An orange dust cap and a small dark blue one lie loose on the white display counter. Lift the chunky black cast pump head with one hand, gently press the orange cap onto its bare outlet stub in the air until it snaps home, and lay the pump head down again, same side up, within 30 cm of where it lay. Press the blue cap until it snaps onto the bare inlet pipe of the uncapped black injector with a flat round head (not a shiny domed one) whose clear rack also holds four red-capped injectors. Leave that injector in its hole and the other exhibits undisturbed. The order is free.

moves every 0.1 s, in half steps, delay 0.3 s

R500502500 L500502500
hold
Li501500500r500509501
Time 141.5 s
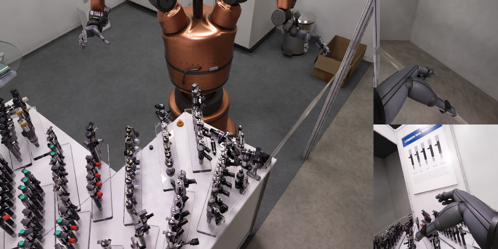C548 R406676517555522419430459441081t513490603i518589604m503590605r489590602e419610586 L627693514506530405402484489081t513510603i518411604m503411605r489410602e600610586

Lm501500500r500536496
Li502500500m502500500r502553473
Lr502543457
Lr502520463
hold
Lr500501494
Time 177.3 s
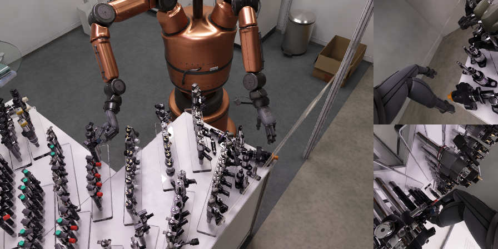C548 R410737441433533433574523437005t513526605i514550606m506538554r492537547e409666545 L568741446506598484464517592078t512506604i520415605m506416605r492466555e551647531

R498508500487500517500
R496506498489500513500
R496506498493500509500e498518500
R496506498496500504500
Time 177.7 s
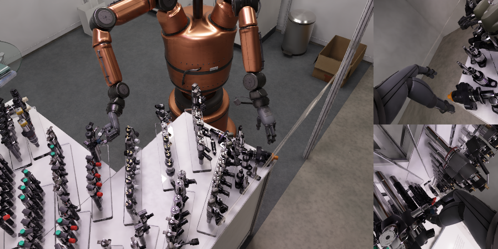C548 R410738441430518431571525434005t513526605i514550606m506538554r492537547e409671544 L568741446506598484464517592078t512506604i520415605m506416605r492466555e551647531

R498504498498500502500
L500500500
hold
hold
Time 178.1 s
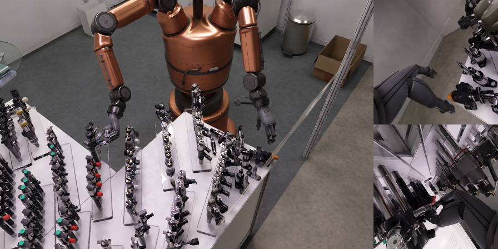C548 R409738440429509430569526433005t513526605i514550606m506538554r492537547e409675544 L568742446506599484464517592078t512506604i520415605m506416605r492466555e551647531

Rt502508498i501492497m500500499
Rt500503499i500497499
Rt500499500i500501500m500500501
Rt500497500i500503500m500500501
Rt500496500i500504500
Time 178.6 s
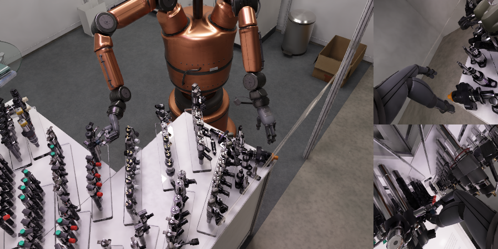C548 R409738440429508430569526433006t513526605i514550606m506538553r492537547e409675544 L568741446506598484464517592078t512506604i520415605m506416605r492466555e551647531

hold
Rt500500499i499503500m500499503r500499503
Rt500502500i499501500m500500505r500498505
Rm500499506r500498506
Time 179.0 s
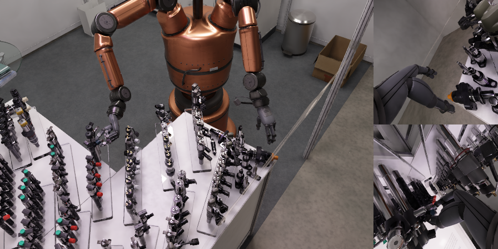C548 R409738440429508430569526433011t513522605i514554606m506538554r492537547e409675544 L568741446506598484464517592078t512506604i520415605m506416605r492466555e551647531

R502500504m500499503
R506500506i500499499m499499503r500499503
R511496509
R515494513
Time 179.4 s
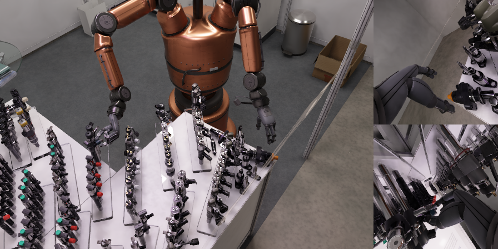C548 R409738440429508430569526433011t513523605i513556606m506537559r492535552e409675544 L568741446506598484464517592078t512506604i520415605m506416605r492466555e551647531

R511496509m500501501
hold
hold
hold
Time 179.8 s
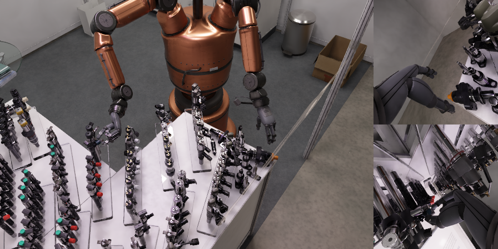C548 R411737442429508430569526433009t513524605i513555605m505536561r492534555e409673544 L568741446506598484464517592078t512506604i520415605m506416605r492466555e551647531

R503484510500504496500t500488499i500512500
R504468520499510490500t500477499i500523500
R498460526499516482500t500480500i500520500e485462519
R492462527496520476500e486464521
R490466523496522474500e489470517
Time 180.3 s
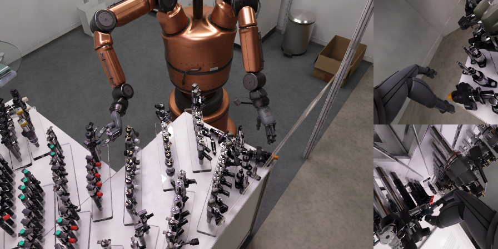C548 R412736443428509431569525432013t513521605i513558605m505537562r492534555e408671545 L568741446506599484464517592078t512506604i520415605m506416605r492466555e551647531

R491474517496524472500e495476510
R494478506496524472500e500480504
R496484498496524472500
R499490492496524472500
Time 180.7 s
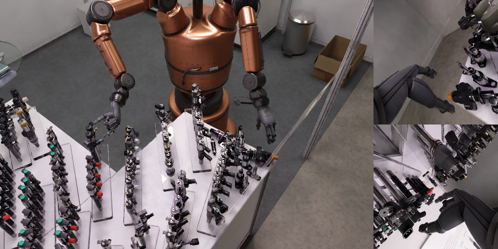C548 R410728449422520441562513422043t513502605i513577605m505537562r492534555e406664548 L568741446506598484464517592078t512506604i520415605m506416605r492466555e551647531

R501494488498524474500
R503496484498524474500
R503498482496526474500
R503500482496526472500e513516483
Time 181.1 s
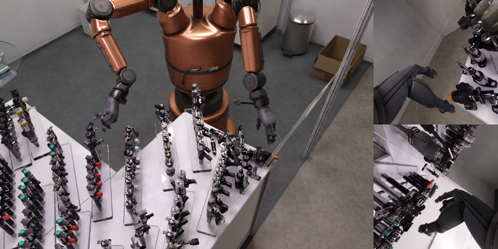C548 R409724449418536455547499412043t513501605i513577605m505537562r492534555e407662548 L568741446506598484464517592078t512506604i520415605m506416605r492466555e551647531

R501502482496524472500
R497500486496524474500
R497500488496524474500
R495500490496524474500
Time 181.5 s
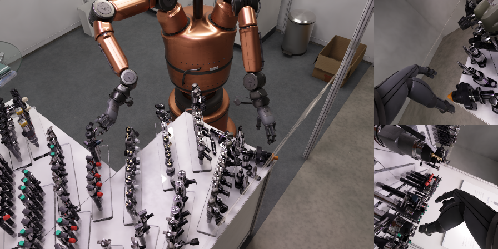C548 R410724446420552470528489405043t513501605i513577605m505537562r492534555e410664544 L568741446506599484464517592078t512506604i520415605m506416605r492466555e551647531

R493498491496524474500
R491498491496524472500
R491500493496524472500
R493500492496524474500e507514491
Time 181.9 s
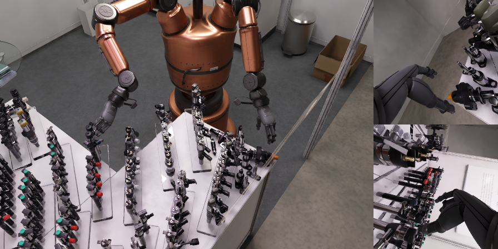C548 R409724443429568484505482402043t513501605i513577605m505537562r492534555e413666541 L568741446506598484464517592078t512506604i520415605m506416605r492466555e551647531

R493500492496524474500
R493502491496524472500
R493500491496524472500
R495500490496524474500
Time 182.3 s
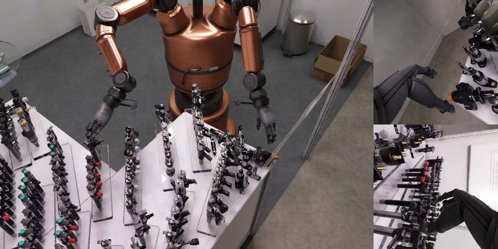C548 R408724442440580493486481403043t513501605i513577605m505537562r492534555e414668539 L568741446506598484464517592078t512506604i520415605m506416605r492466555e551647531

R493502491496526474500
R493502489496526474500
R493502491496524474500
R491502491496524472500
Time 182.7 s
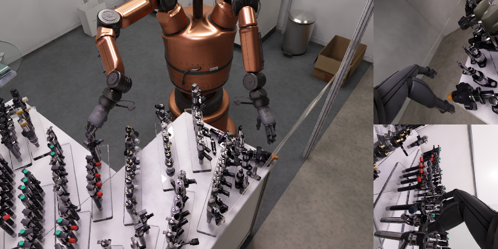C548 R407724439460592501461484409043t513501605i513577605m505537562r492534555e418670536 L568741446506598484464517592078t512506604i520415605m506416605r492466555e551647531

R489504491496524472500
R487506493496524474500
R489508493496522476500
R492516497497516482500
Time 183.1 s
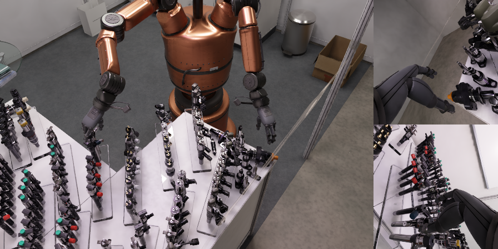C548 R406724437477597504444490418043t513501605i513577605m505537562r492534555e421672533 L568741446506598484464517592078t512506604i520415605m506416605r492466555e551647531

R494518496497510488500
R496514498500506494500
hold
hold
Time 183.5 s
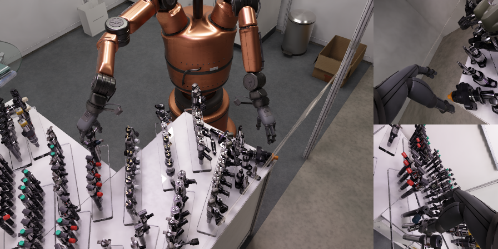C548 R404726436495600503431499428043t513501605i513577605m505537562r492534555e426675530 L568741446506599484464517592078t512506604i520415605m506416605r492466555e551647531

hold
hold
Rt500499500i500501500m500500501
Rt500497500i502504500m500501510
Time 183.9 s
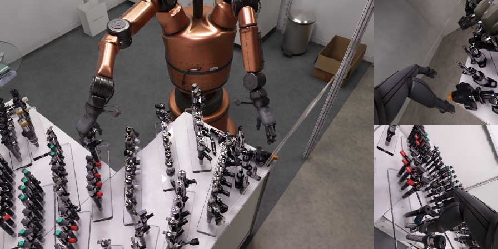C548 R404728436498600503429501429043t513501605i513577605m505537562r492534555e427676529 L568741446506598484464517592078t512506604i520415605m506416605r492466555e551647531

Rt500493500i504508500m499510528
Rt500491499i505509499m499535539
Rt500492498i505507499m500546531
Rm501537515
Rm501524502
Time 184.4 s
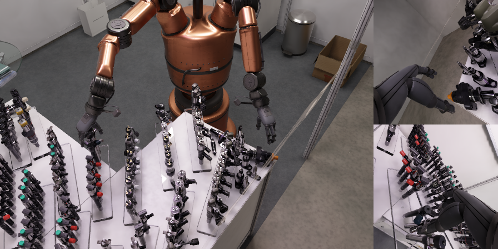C548 R404728435498600503429501429054t513496605i516584605m504541583r492534555e427676529 L568741446506598484464517592078t512506604i520415605m506416605r492466555e551647531

hold
hold
hold
hold
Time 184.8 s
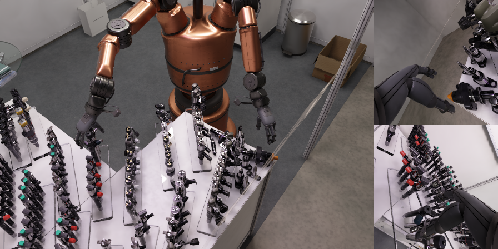C548 R404728435498600503429501429081t513490603i520589604m505588606r492534555e427676529 L568741446506598484464517592078t512506604i520415605m506416605r492466555e551647531

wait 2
Rt500507502i500495501m500495500
Rt500511502i500493501m500488500
Rt500509501i500493501
Rt500505500i500495500m500495500
Rt500503500i500496500m500497500
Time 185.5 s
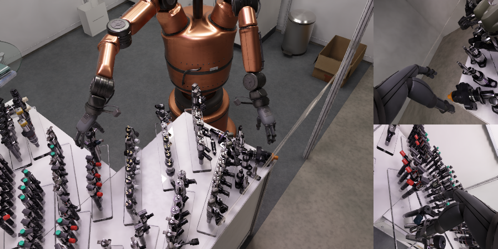C548 R404728435498600503429501429081t513493604i519586605m505587605r492534555e427676529 L568741446506598484464517592078t512506604i520415605m506416605r492466555e551647531

Ri501500500m500499500
R500502502t500507501i500498501m500496500r500500499
R500512500t500502500i500499500m500499500r500500501
R500524500498498500500t500505500i500497500m500498500r500500499
R502530500t500506500i500496500m500497500r500500497
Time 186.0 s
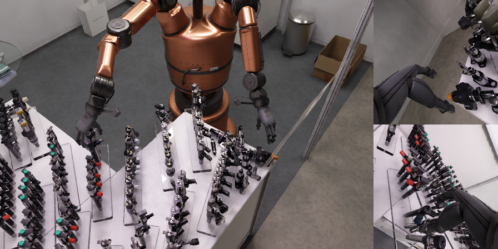C548 R404728435498600503429501429065t513501605i520580606m505578605r492534555e427676529 L568741446506599484464517592078t512506604i520415605m506416605r492466555e551647531

R502530500t500497500i500500499m500501500r500500501
R500526500r500500502
R500522500
R500516500
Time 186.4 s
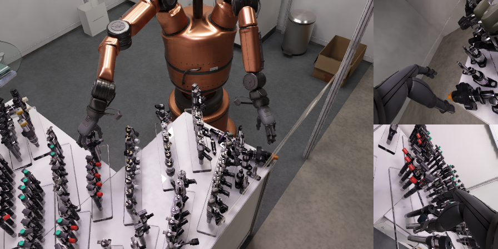C548 R404733435498600502430500429055t513507605i520576606m505575605r492534553e427679530 L568741446506598484464517592078t512506604i520415605m506416605r492466555e551647531

hold
hold
hold
hold
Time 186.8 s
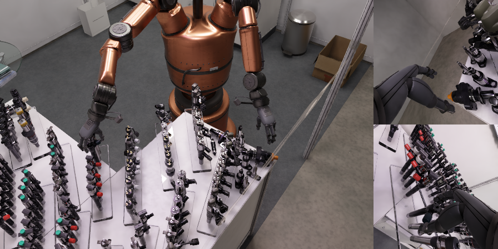C548 R404737435498600502430500429062t513502605i520577605m505577605r492534556e428680529 L568741446506599484464517592078t512506604i520415605m506416605r492466555e551647531

Rt500502500i500493501m500495500
Rt500510500i500486501m500488500
Rm500488500
Rt500509500i500490500
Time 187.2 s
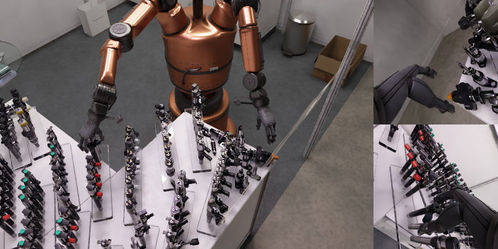C548 R404737435498600502430500429062t513502605i520577605m505577605r492534556e428680529 L568741446506598484464517592078t512506604i520415605m506416605r492466555e551647531

Rt500497500i500497500m501500500
Rt500507499i500496499m500495499r500500499
Rt501523496i499490497m500488496r500500498
Rt503538489i498483495m499482494r500500497
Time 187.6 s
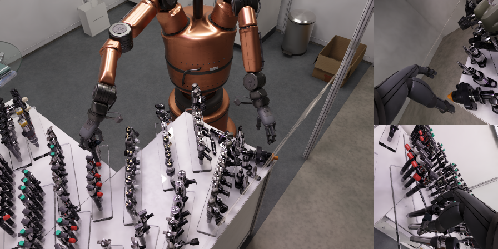C548 R404736435498600502430500429045t513508605i520564606m505567606r492534556e428680529 L568741446506598484464517592078t512506604i520415605m506416605r492466555e551647531

Rt504540487i498482495m500480493
Rt504542485i498479494m500476492r500500498
Ri498478494r500500498
Ri497480494m500475491r500500498
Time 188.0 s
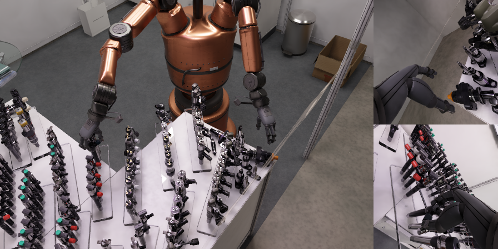C548 R404736435498600502430501429040t513511604i520561605m504566605r492534553e428680529 L568741446506598484464517592078t512506604i520415605m506416605r492466555e551647531

Rt504536487i496488496m501477492r500500498
Rt504530492i497492498m501480494r500500498
Rt503522495i497496499m501483496r500500498
Rt503517497i498497500m502486497r500501498
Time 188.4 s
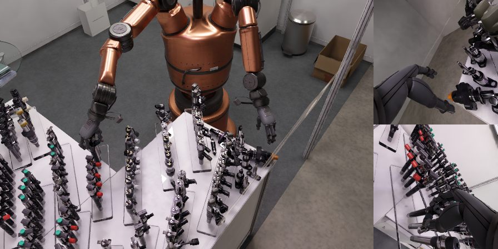C548 R404736435498600502430501429036t512513604i522555604m504567606r492534551e428680529 L568741446506598484464517592078t512506604i520415605m506416605r492466555e551647531

Rt502512498i498499500m502488497
Rt502510498m502488497r500501499
Rt502513498i498497499m501485496r500501499
Rt501521496i498493498m500482495r500501499
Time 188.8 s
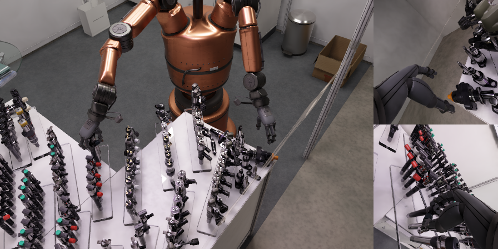C548 R404736435498600502430500429037t513513604i521557605m504568606r492534548e428680529 L568741446506598484464517592078t512506604i520415605m506416605r492466555e551647531

Rt501526494i499492498m500481494
Rt501530492i499491497m500480493
hold
Rt501530492i499493498m500478493
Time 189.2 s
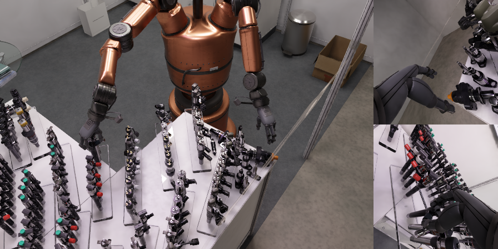C548 R404736435498600502430500429037t514512604i519556605m505566606r492536547e428680529 L568741446506598484464517592078t512506604i520415605m506416605r492466555e551647531

Rt500528493i499498500
Rt500526494i499500501m500478493
Rt500514498m500489498
Rt500501500i500499500m500498500
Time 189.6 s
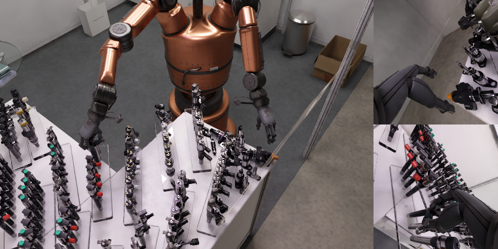C548 R404736435498600502430500429033t514514604i519551603m505567606r492536547e428680529 L568741446506598484464517592078t512506604i520415605m506416605r492466555e551647531

Rt500498500i500501499m500501500
Rt501496499i501504499m500503499
Rt500492499i501516501m500508499r500499502
Rt500487500i501526502m501515499r500499504
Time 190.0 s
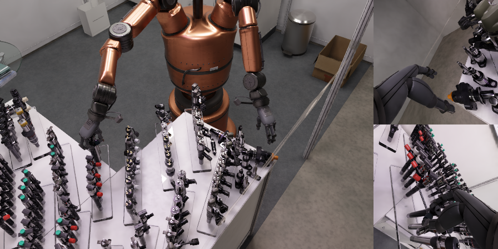C548 R404736435498600502430500429035t514512605i519551604m504568606r492536547e428680529 L568741446506598484464517592078t512506604i520415605m506416605r492466555e551647531

Rt499491500i500520501m501509499r500499504
Rt499496500m501501499r500499505
Rt499500500m500497500r500499504
Ri500501500r500500503
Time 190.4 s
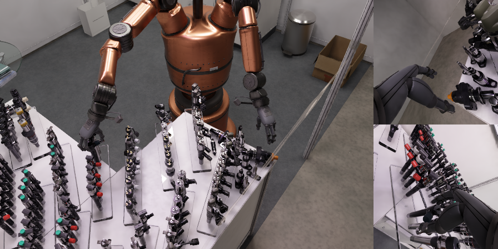C548 R404737435498600502430500429061t514502604i520572606m505580606r492535550e428680529 L568741446506599484464517592078t512506604i520415605m506416605r492466555e551647531

Rr500500502
Rr500500502
Rr500500502
hold
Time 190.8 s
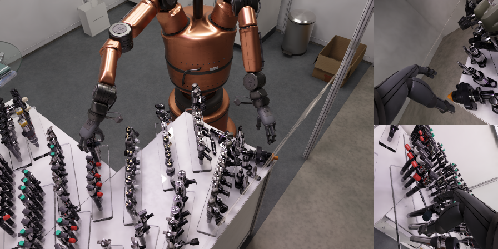C548 R404736435498600502430500429065t513500604i520577605m505578605r492534554e428680529 L568741446506598484464517592078t512506604i520415605m506416605r492466555e551647531

hold
Rr500500499
R500494502
R500476502
R500462504
R503456508
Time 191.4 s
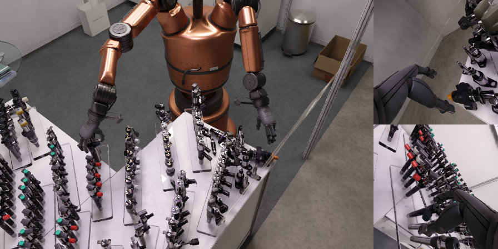C548 R404736435498600502430500429065t513500604i520577605m505578605r492534556e428680529 L568741446506599484464517592078t512506604i520415605m506416605r492466555e551647531

R505450516e467470519
R509446531e452464532
R514444545e445460540
R516444553
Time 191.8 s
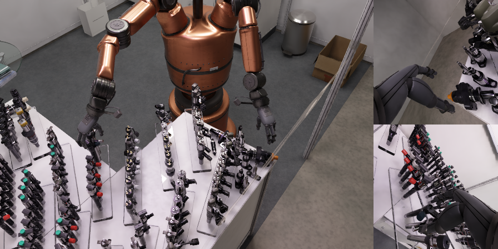C548 R404729436498600502430500429065t513500604i520577605m505578605r492534555e425676531 L568741446506599484464517592078t512506604i520415605m506416605r492466555e551647531

R516450551
R513460541
R508474525
R503490512
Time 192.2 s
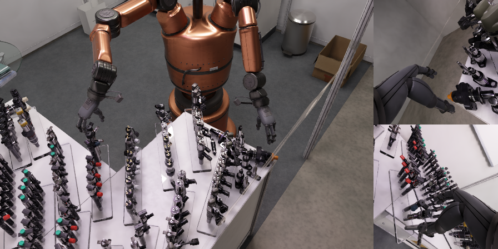C548 R407717445498600502430500429065t513500604i520577605m505578605r492534555e414668539 L568741446506599484464517592078t512506604i520415605m506416605r492466555e551647531

hold
hold
hold
hold
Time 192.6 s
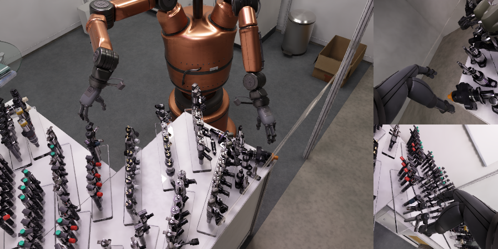C548 R409710451498600502430500429065t513500604i520577605m505578605r492534555e410662544 L568741446506598484464517592078t512506604i520415605m506416605r492466555e551647531

hold
hold
hold
hold
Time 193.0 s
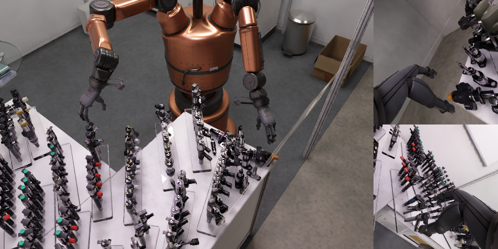C548 R409710451498600502430500429065t513500604i520577605m505578605r492534555e410662544 L568741446506598484464517592078t512506604i520415605m506416605r492466555e551647531

hold
hold
hold
hold
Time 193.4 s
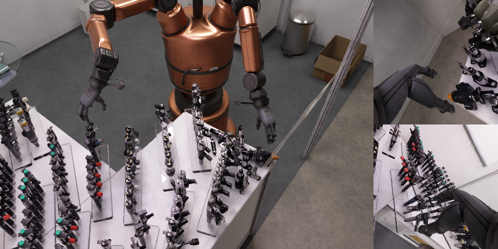C548 R409710451498600502430500429065t513500604i520577605m505578605r492534555e410662544 L568741446506598484464517592078t512506604i520415605m506416605r492466555e551647531

done
